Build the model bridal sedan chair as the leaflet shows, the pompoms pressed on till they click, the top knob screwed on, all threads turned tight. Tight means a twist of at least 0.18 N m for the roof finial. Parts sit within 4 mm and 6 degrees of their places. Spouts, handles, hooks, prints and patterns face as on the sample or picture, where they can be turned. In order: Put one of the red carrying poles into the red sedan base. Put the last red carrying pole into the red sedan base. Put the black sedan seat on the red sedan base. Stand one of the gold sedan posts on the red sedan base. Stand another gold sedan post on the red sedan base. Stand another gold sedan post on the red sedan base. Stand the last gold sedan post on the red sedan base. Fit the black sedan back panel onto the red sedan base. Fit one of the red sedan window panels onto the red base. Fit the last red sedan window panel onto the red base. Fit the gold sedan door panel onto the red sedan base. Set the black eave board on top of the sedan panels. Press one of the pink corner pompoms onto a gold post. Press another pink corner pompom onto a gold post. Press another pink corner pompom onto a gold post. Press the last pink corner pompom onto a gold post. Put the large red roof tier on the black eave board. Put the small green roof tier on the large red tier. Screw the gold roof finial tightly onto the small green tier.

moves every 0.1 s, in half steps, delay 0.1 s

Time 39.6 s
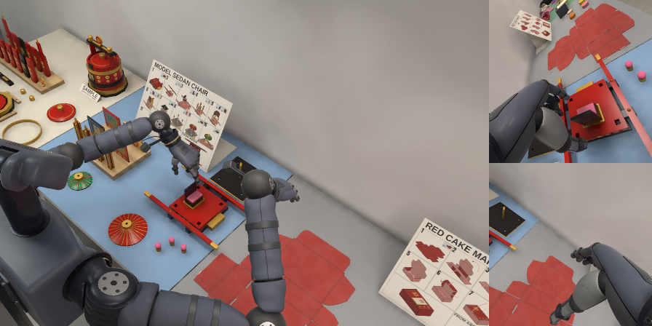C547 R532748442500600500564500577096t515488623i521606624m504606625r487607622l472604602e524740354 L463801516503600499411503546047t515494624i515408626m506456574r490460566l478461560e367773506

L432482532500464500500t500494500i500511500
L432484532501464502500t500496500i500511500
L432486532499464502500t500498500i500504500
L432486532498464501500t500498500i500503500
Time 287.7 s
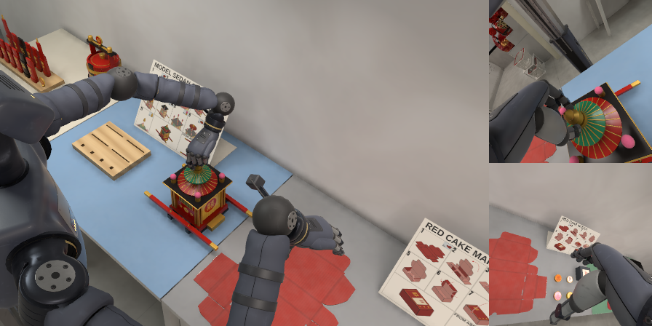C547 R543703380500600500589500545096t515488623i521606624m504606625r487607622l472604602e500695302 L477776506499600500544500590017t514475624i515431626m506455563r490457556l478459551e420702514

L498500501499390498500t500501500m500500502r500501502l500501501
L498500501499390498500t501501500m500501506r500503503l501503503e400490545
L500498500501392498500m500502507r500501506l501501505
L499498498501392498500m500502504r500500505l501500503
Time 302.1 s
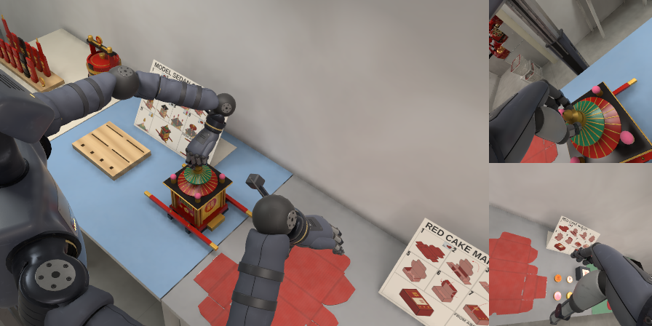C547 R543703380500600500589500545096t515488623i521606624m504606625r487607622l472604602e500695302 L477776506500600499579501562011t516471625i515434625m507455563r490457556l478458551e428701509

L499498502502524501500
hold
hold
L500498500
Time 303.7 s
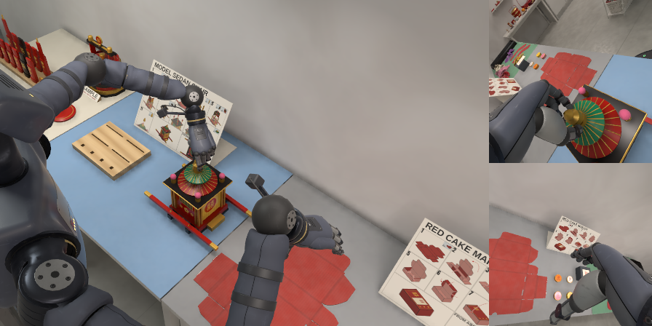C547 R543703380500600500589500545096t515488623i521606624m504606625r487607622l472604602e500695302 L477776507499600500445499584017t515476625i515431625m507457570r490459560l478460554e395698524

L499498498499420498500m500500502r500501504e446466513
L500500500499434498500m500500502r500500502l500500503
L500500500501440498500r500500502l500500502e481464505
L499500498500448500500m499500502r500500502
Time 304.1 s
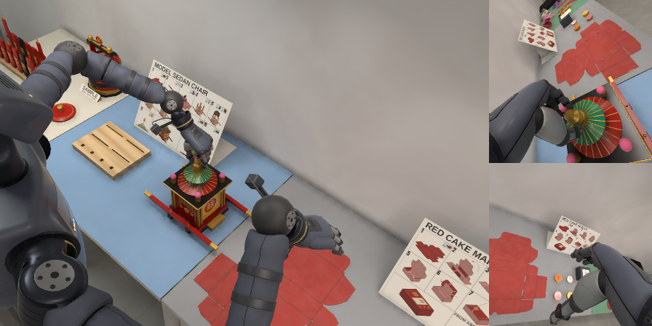C547 R543703380500600500589500545096t515488623i521606624m504606625r487607622l472604602e500695302 L477776507500600501410500544017t515476625i515431625m507457572r490460564l479461558e387691526

L499500498500456500500m499500502r500500502e509460502
L499500498500460500500
L500498500500462500500m500499501
Re500502500 L500500500500462500500e492508500
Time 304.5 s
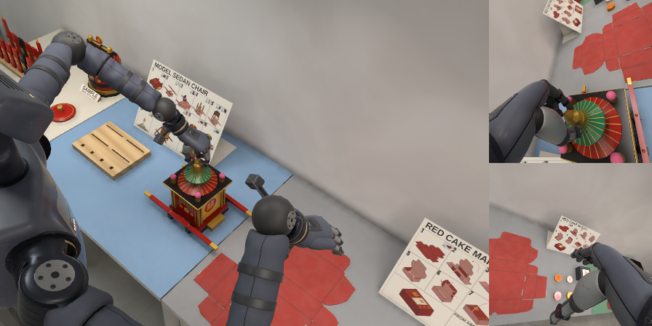C547 R543703380500600500589500545096t515488623i521606624m504606625r487607622l472604602e500695302 L477776506500600500401500514017t515476625i515431625m506457574r490460566l479461559e387686527

L500502500500456500500
L501500502500442500500
L501500502500430500500
L501498502501422498500e519532495
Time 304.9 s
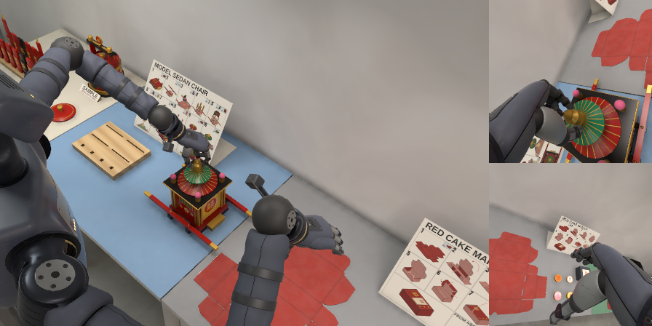C547 R542703380500600500589500545096t515488623i521606624m504606625r487607622l472604602e500695302 L476777506499600500404499473018t515476625i515431625m506456574r490460566l479461559e386692526

L502498499501408498500
L502498499500396500500e568528485
L502500499500390500500
L502500499502390499500e591528470
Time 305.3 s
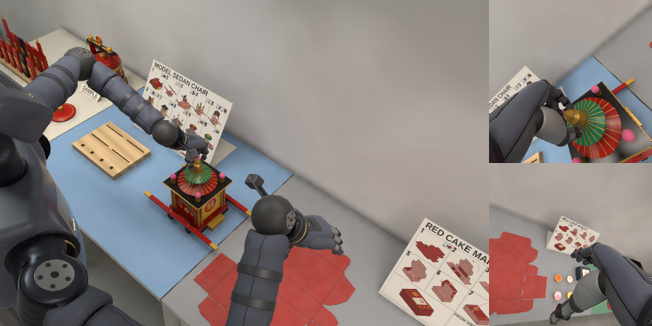C547 R542703380500600500589500545096t515488623i521606624m504606625r487607622l472604602e500695302 L477776507501600500449501414018t515476625i515431625m506456574r490460566l479461559e398699524

L499502498501392502500
L499500498501392502500
L499502498501390502500e572530459
L499502498499408502500
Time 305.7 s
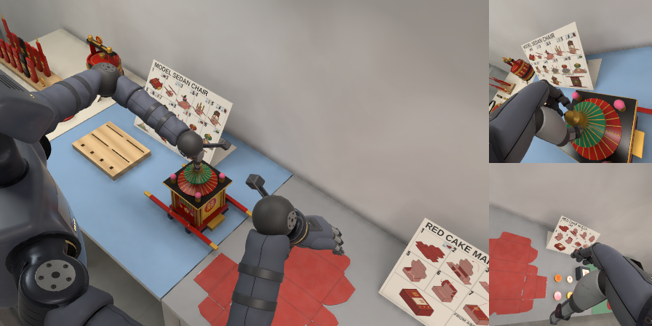C547 R543703380500600500589500545096t515488623i521606624m504606625r487607622l472604602e500695303 L477776507501600501528501404018t515476625i515431625m506456574r490460566l479461559e415706516

L501500498499450502500
hold
hold
hold
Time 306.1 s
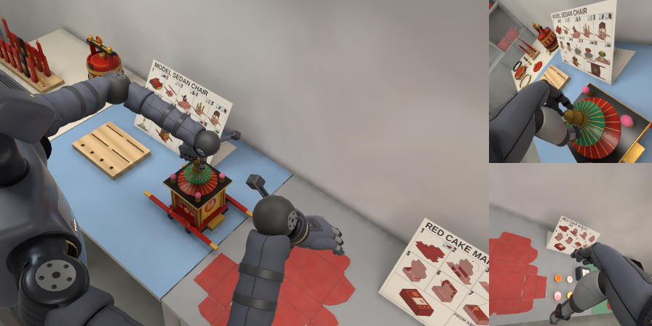C547 R543703380500600500589500545096t515488623i521606624m504606625r487607622l472604602e500695302 L477776506499600501549501413018t515476625i515431625m506456574r490460566l479461559e419708513

hold
L500500500
L500502500
hold
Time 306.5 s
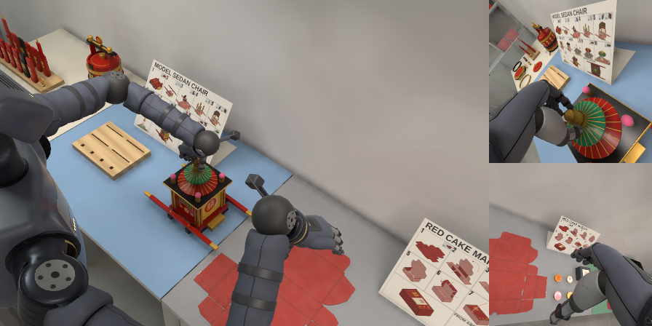C547 R543703380500600500589500545096t515488623i521606624m504606625r487607622l472604602e500695302 L477776506500600501548501412018t515476625i515431625m506456574r490460566l479461559e419708513

hold
hold
L498500501500502500500t500493500i500505500
L498500501500506500500
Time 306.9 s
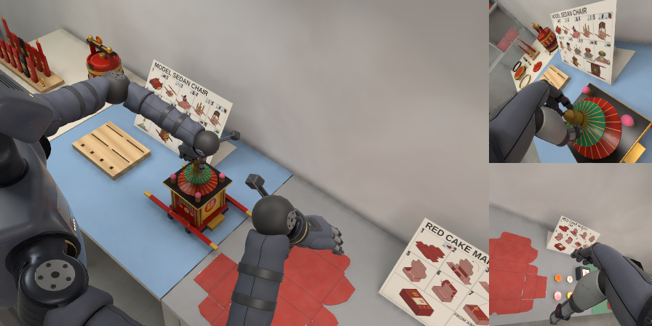C547 R543703380500600500589500545096t515488623i521606624m504606625r487607622l472604602e500695302 L477777506499600500548501412016t515475625i515432625m506456574r490460566l479461559e418708513

L500498500500508500500t500493500i500505500
L500498500500516500500t500497499i500503499
L501500502500550500500t500492497i501509497m500500499r500499499l500500499
L501500502500588500500t501486496i502514496m500500497r500500497l501500497e451472532
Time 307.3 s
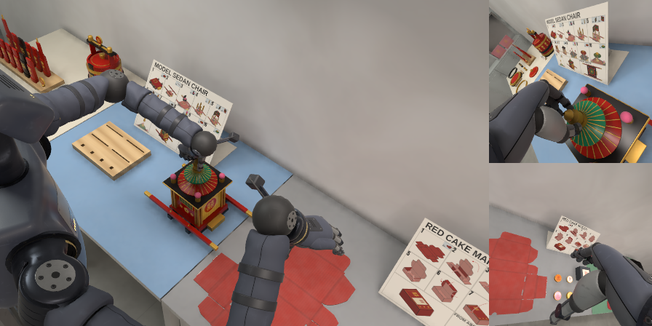C547 R543703380500600500589500545096t515488623i521606624m504606625r487607622l472604602e500695302 L477777506499600501529501404011t516471625i515434625m506456574r490460565l479461559e415706515

L498498501499606498500t500485495i502514496
L498498499499610498500m500500497r500500497l501499497e422464539
L498498501500610500500m500500497r500500497
L500498500500610500500m500500497r500500497l500500498
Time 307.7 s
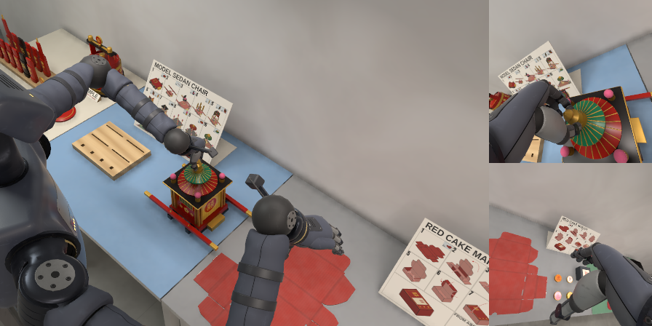C547 R542703380500600500589500545096t515488623i521606624m504606625r487607622l472604602e500695302 L477777506500600501450501413010t516471624i515435625m506456570r490460561l479460555e399699523

L500498500498610501500m500500497r500500497l500500498e421470520
L500498500498608501500e436458516
L500498500498590499500m500500497r500499498l500499498
L500498500498572499500e485464504
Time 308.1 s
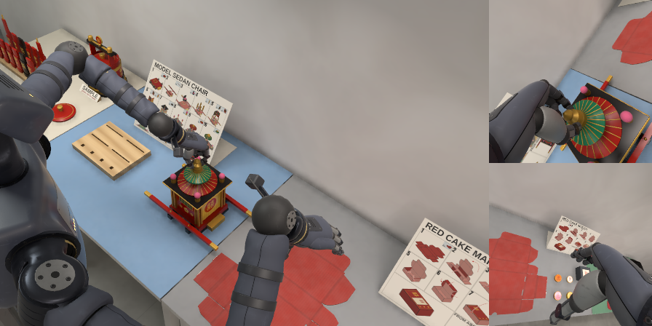C547 R542703380500600500589500545096t515488623i521606624m504606625r487607622l472604602e500696303 L476777506500600501404500473010t516471624i515435625m506456566r490460558l479460553e386692526

L500498500498564501500i502514496m500500497r500499498l500499498
L500498500500556500500
L501498502499544498500
L501498502500538500500m500499499r499499499e520476497
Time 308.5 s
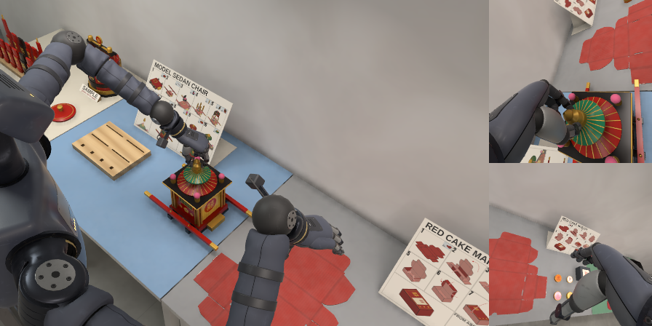C547 R543703380500600500589500545096t515488623i521606624m504606625r487607622l472604602e500695302 L476777506500600500401500514010t515471624i515435625m506456563r491459557l478459551e389683526

L501498502500534500500
L500498500500534500500
L499498498500536500500e484544500
L499498498500540500500
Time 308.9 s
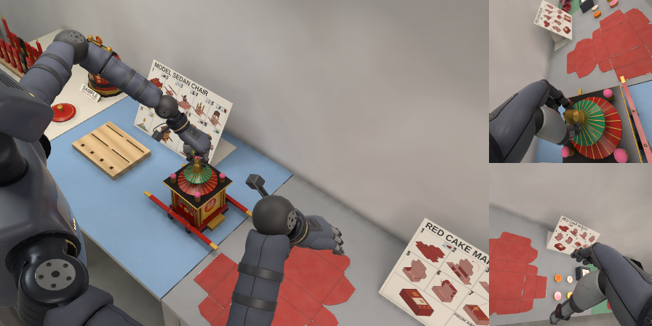C547 R543703380500600500589500545096t515488623i521606624m504606625r487607622l472604602e500695302 L477777507500600500408500539011t515471624i515435625m506455563r490458556l478459551e388687526

L498498501501556502500e497554497
L499498498500572500500e512560492
L499498498498584501500
L502498499500596500500
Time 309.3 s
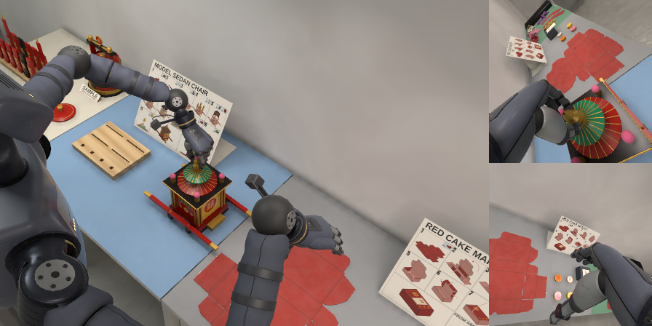C547 R543703380500600500589500545096t515488623i521606624m504606625r487607622l472604602e500695302 L476777507500600500439500579011t515471624i515435625m506455563r490458556l478459551e392699525

L501498498500606500500
L499498498500610500500e600512466
L499498498501612502500
L500498500502612501500e600496451
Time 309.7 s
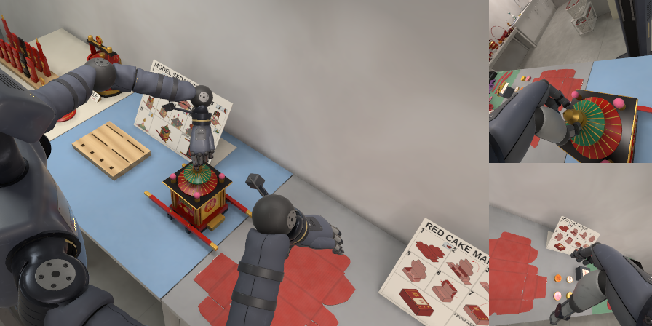C547 R543703380500600500589500545096t515488623i521606624m504606625r487607622l472604602e500695302 L477777506500600499516501599011t515471624i515435625m506455563r490458556l478459551e412703518

L500498500502612501500
L498498501502612501500e578486453
L498496501502594501500
L499496502502550501500
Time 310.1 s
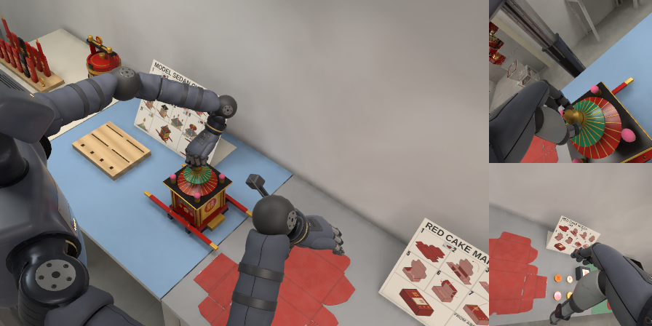C547 R543703380500600500589500545096t515488623i521606624m504606625r487607622l472604602e500696303 L477777506499600499581501559011t516471624i515435625m506455563r490458556l478459551e428701509

L499496502502516499500
hold
Lt499486496r500499500
hold
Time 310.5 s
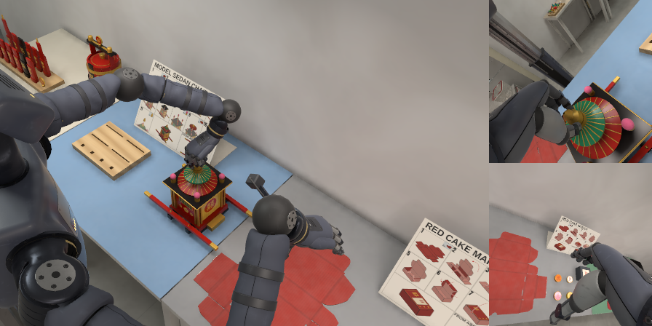C547 R543703380500600500589500545096t515488623i521606624m504606625r487607622l472604602e500695303 L476777506499600499585501553011t515471624i515435625m506455563r490458556l478459551e429700508

hold
hold
L499494498
hold
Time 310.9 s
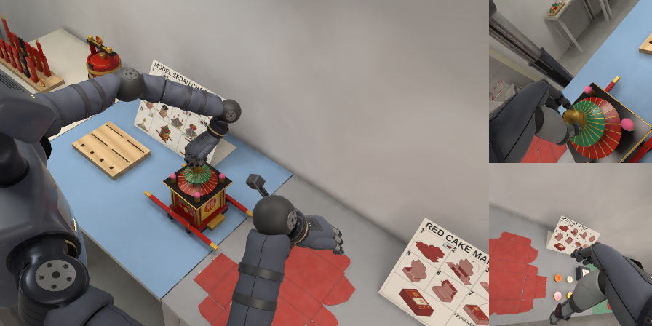C547 R543703380500600500589500545096t515488623i521606624m504606625r487607622l472604602e500695303 L477777506499600500585501553011t515471624i515435625m506455563r490457556l478459551e429700508

hold
hold
L500496500502486499500t499488497i502512496
L500498500502468499500t500495499i501505499
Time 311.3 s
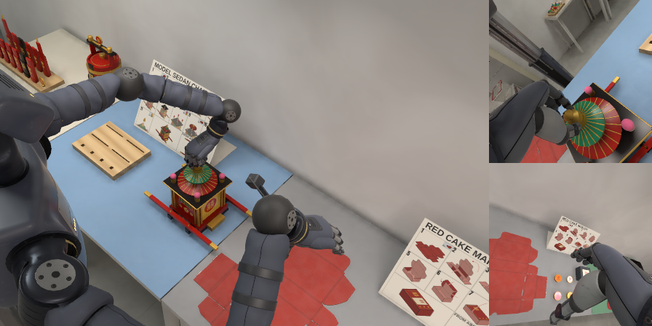C547 R543703380500600500589500545096t515488623i521606624m504606625r487607622l472604602e500695303 L477776506499600500582500557011t514471624i515435625m506455563r490457556l478459551e428700509

L498498501500436500500t501500500i500499500
L498498501500408500500t502501500i500498500e448504535
L498498501500394500500t502503500i500497500
L498500499499392498500t501502500i500498500e412494550
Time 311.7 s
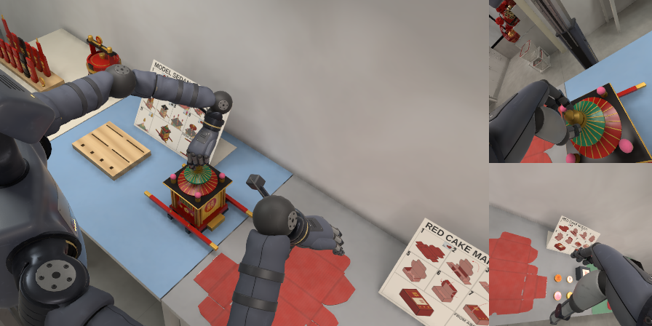C547 R543703380500600500589500545096t515488623i521606624m504606625r487607622l472604602e500695302 L477776506499600500534500594016t514474625i515432625m506455563r490457556l478459551e418702515

L496500501499392498500
L498498501499390498500t500501500m500501504r500502502l500501502
L499500498499390498500m500502507r500501504l500502505e397484533
L499500498499394498500m500501507r500501503
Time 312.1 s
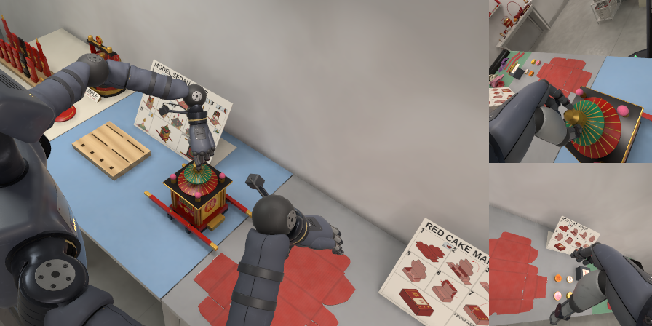C547 R543703380500600500589500545096t515488623i521606624m504606625r487607622l472604602e500695302 L477776507499600500454500589017t515475624i515431625m506457567r490459558l478460553e397699524

L498500499499412498500r500500502l501501504e436470516
L498500499501430498500m500500502r500500502l501500503
L499500498502438499500m500500502e477464506
L501502498500444500500m500500502r500500502l500500502
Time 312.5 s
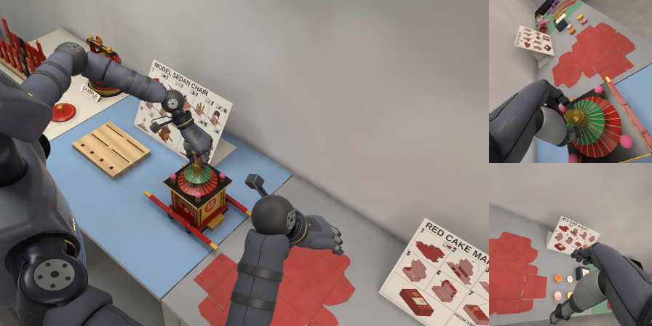C547 R542703380500600500589500545096t515488623i521606624m504606625r487607622l472604602e500695302 L476776506500600501413499549017t515475624i515431625m507457571r490459562l479461558e387692526

L502500499499452498500m500500502r500500502e505460503
Re499496498 L498500501500458500500r500500502
L498498499498462501500m500499502r500500502
L499500498498462501500
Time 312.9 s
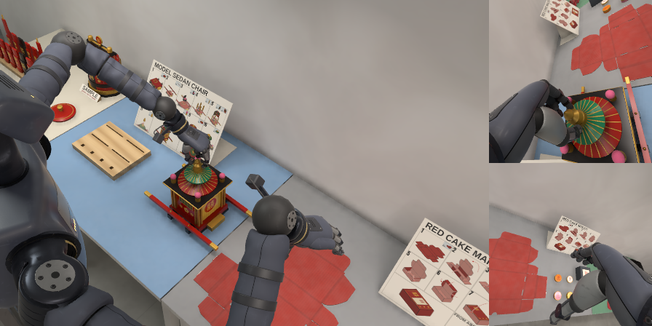C547 R543703380500600500589500545096t515488623i521606624m504606625r487607622l472604602e500695302 L476776506500600500402500518017t515475624i515431625m507457573r490459564l478461559e388685527

L500502500500460500500r500500502
L501500502502448499500r500501501l501500501
L501500502500436500500r500501501
L502498501500428500500e512530497
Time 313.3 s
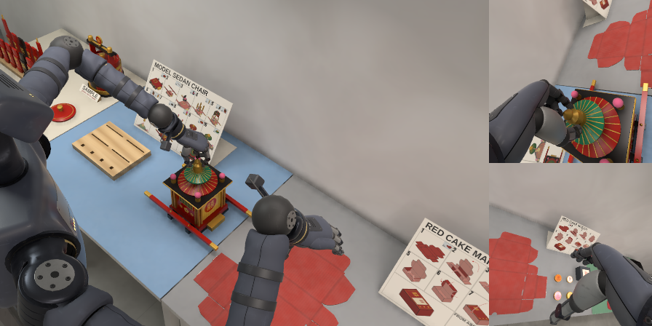C547 R543703380500600500589500545096t515488623i521606624m504606625r487607622l472604602e500695302 L476776506500600500402500480017t515475624i515431625m507456574r490460566l479461560e385692527

L502498499502414499500
L502498499502400499500e559530488
L502500499502392499500
L502500499500390500500e585526476
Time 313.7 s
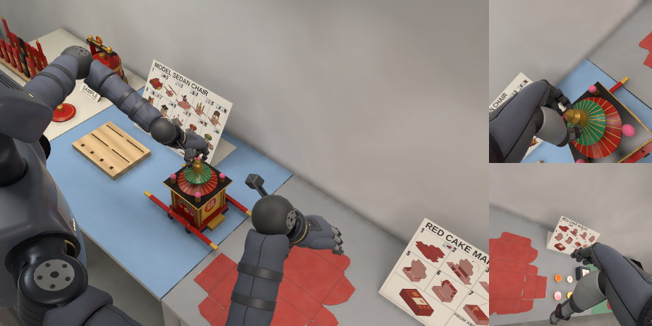C547 R542703380500600500589500545096t515488623i521606624m504606625r487607622l472604602e500695302 L477776507500600500440501420017t515475624i515431625m507456574r490460566l479461560e396698524

L499502498500390500500
L499500498501392502500
L499502498501392502500e576530460
L499502498501394502500
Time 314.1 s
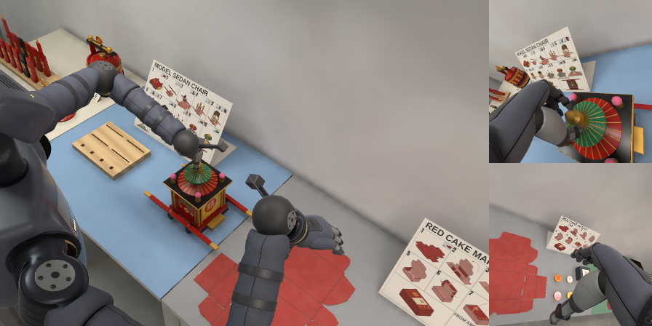C547 R543703380500600500589500545096t515488623i521606624m504606625r487607622l472604602e500695302 L477776507501600501518501402017t515475624i515431625m507456574r490460566l479461560e413705517

L499500498501428502500
L499500498501472502500
hold
hold
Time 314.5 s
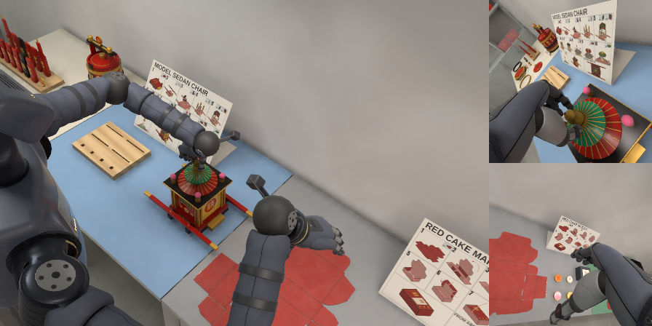C547 R543703380500600500589500545096t515488623i521606624m504606625r487607622l472604602e500695302 L477776506499600501548501413017t515475624i515431625m507456574r490460566l479461560e418708513

hold
L500500500
L502502499
hold
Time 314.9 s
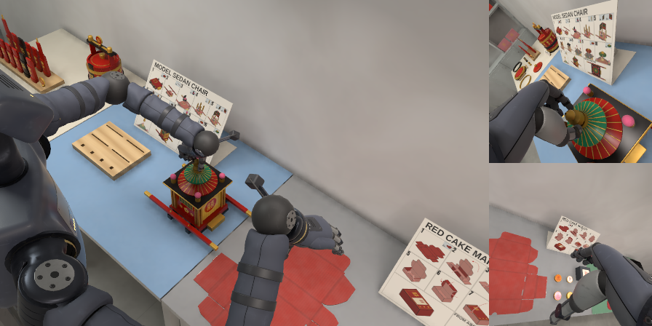C547 R543703380500600500589500545096t515488623i521606624m504606625r487607622l472604602e500695302 L477776506500600501548501412017t515475624i515431625m507456574r490460566l479461560e418708513

L500502500
hold
hold
Lt500497500i500503500
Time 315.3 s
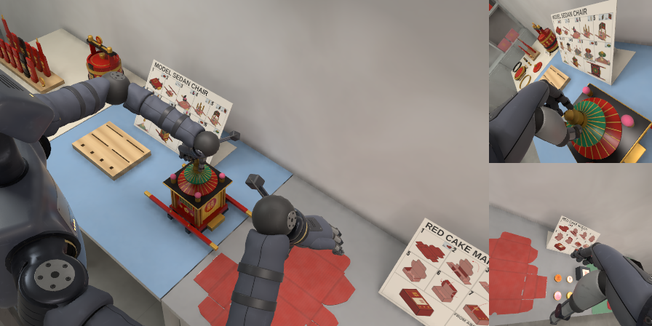C547 R543703380500600500589500545096t515488623i521606624m504606625r487607622l472604602e500695302 L477777506500600501548501412017t515475624i515431625m507456574r490460566l479461560e418708513

L500500500t500495500i500505500
Lt500495500i500505500
Lt500499500i500501500
Lt501492498i501508498m500500499r500500499l500500499
Lt502483495i503517495m500500497r500500497l500500497
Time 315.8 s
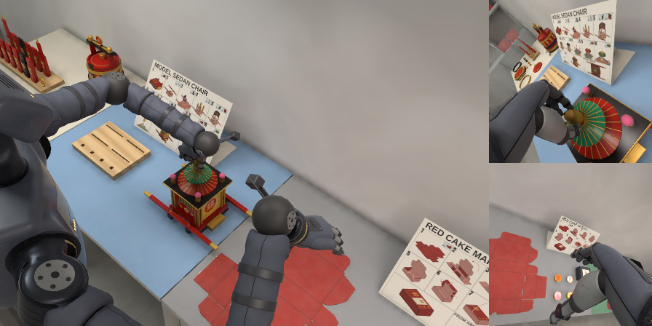C547 R543703380500600500589500545096t515488623i521606624m504606625r487607622l472604602e500695302 L477776506500600501548501412013t515472625i515434626m507456574r490460566l479461560e418708513

Lt503476491i504523491
Lt502477492m500500497r500500497l501500497
Lt502477492i503523491m500500497r500500497
Lm500500497r500500497l501499498
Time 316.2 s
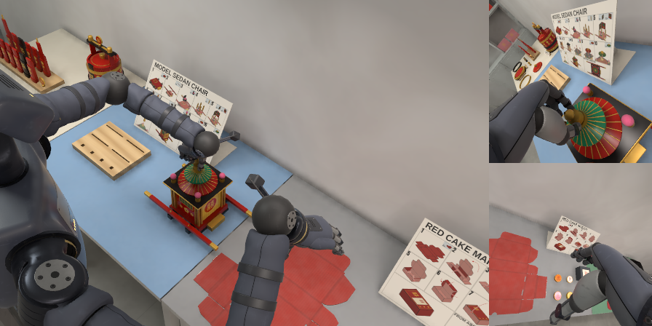C547 R543703380500600500589500545096t515488623i521606624m504606625r487607622l472604602e500695302 L477777506499600501548501412010t515471624i517436625m507456570r490460562l479461556e418708513

Lm500500497r500500497l500500498
hold
Li503522492m500500497r500499497l500500498
hold
Lm500500497l500499498
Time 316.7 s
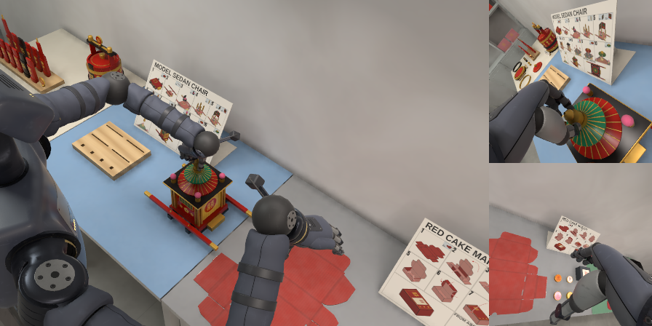C547 R543703380500600500589500545096t515488623i521606624m504606625r487607622l472604602e500695302 L477777506499600501548501412011t515471624i516436625m507456566r490460558l479461553e418708513

L500498500500502500500
L500498500500534500500m500499498r499499499l500499499
L501500502498574501500e461472530
L498500501498594501500
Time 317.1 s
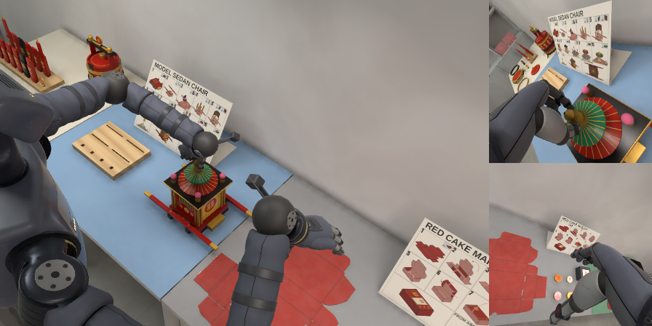C547 R543703380500600500589500545096t515488623i521606624m504606625r487607622l472604602e500695302 L477777506499600501531501405011t515471624i516435625m507455563r490459557l478459552e415705516

L498500501500600500500t503477492r500498499l500499499
L498500501499600498500e427468535
L500498500498600501500
L500498500498600501500
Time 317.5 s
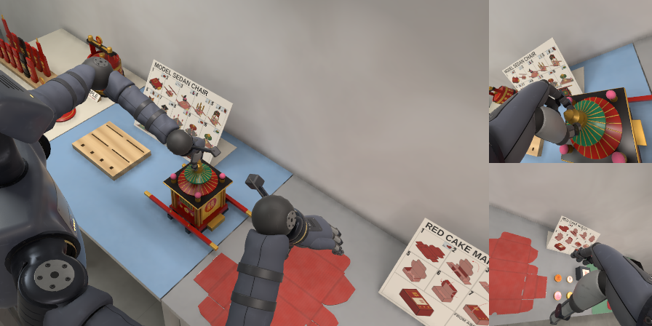C547 R542703380500600500589500545096t515488623i521606624m504606625r487607622l472604602e500695302 L477777506500600501458501409011t515471624i516435625m507455563r490457556l478458551e399699523

L500500500499600498500e424472519
L498500499499596498500
L498500499498592501500
L500500500498578501500
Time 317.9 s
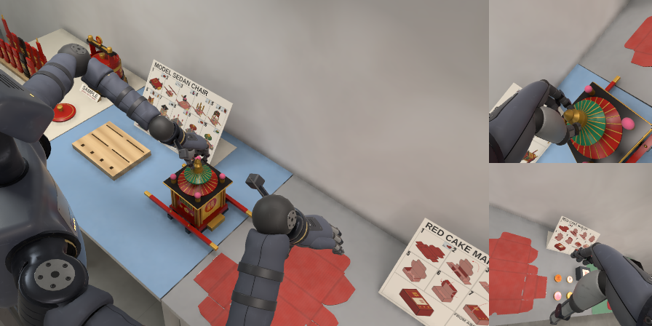C547 R542703380500600500589500545096t515488623i521606624m504606625r487607622l472604602e500695302 L476777506500600501408500462011t515471624i516435625m507455563r490457556l478458551e386693526

L502500501498556501500e499470502
L502500501500544500500
L500500500500542500500t504477492
L498498501498540501500
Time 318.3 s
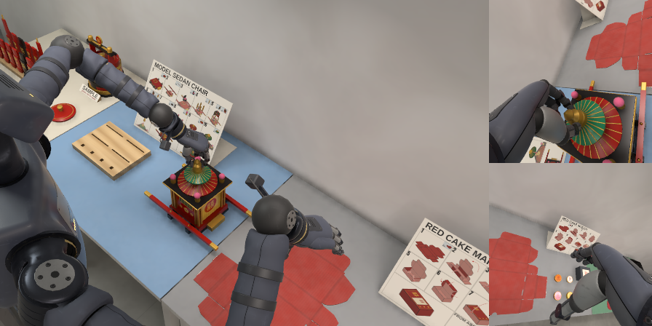C547 R543703380500600500589500545096t515488623i521606624m504606625r487607622l472604602e500695302 L477777506500600500400500504011t515471624i516435625m507455563r490457556l478458551e387687527

L501498502500538500500
L502500501502536499500e506506500
L500500500500536500500
L498498499498538501500e484542500
